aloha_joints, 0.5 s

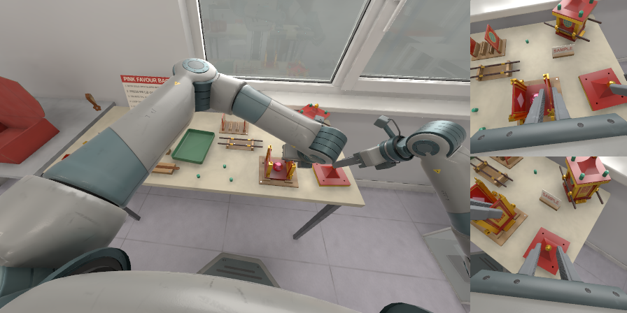R joints 28 52 -13 127 -116 98 13, 553 -335 91, 40 23 -89, 49 -87 0, 40. L joints 94 -6 -102 106 -120 91 117, 546 -150 90, 53 2 -85, 4 -100 0, 20. Torso joints 598. Base. Camera 131 9 569, 63 10 -77, 15 -99 0
[1.633, -0.096, -1.774, 1.853, -2.087, 1.592, 2.033, 0.15, 0.492, 0.902, -0.231, 2.221, -2.018, 1.714, 0.232, 0.32, 0.598, 0.000, 0.000, 0.000]

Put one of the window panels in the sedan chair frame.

[1.710, -0.085, -1.712, 1.906, -1.998, 1.634, 2.044, 0.15, 0.490, 0.901, -0.232, 2.220, -2.020, 1.713, 0.232, 0.32, 0.599, 0.000, 0.000, 0.000]
